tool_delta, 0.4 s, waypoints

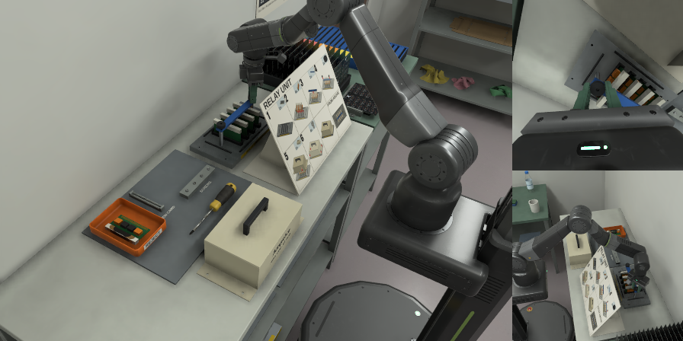R 30 830 1266, 0 100 -1, 15 -1 -99, 27. Base. Camera 934, 4 68 74, 100 -5 0

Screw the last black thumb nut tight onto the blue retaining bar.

R500500500500500501513 B500500500
